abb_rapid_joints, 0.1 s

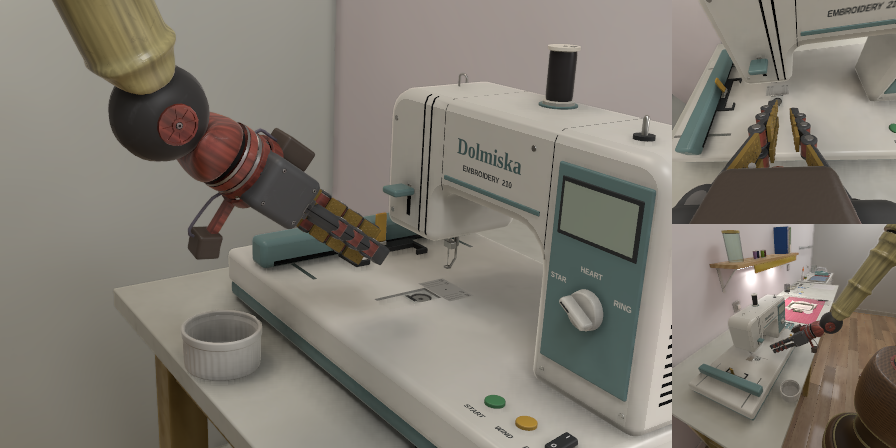R joints -39 -9 54 109 12 -29 1, 513 351 161, 69 43 -59, 46 -88 -10, 17. Torso joints 248. Camera 399 -497 472, 9 94 -32, 100 -9 2
MoveAbsJ [-38.6,-9.1,54.2,109.0,11.9,-28.7,0.7], vmax, fine, tool0;
g_MoveTo 17.3;
Set_torso [247.7];

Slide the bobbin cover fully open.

MoveAbsJ [-39.3,-4.4,55.7,104.2,13.2,-31.8,2.8], vmax, fine, tool0;
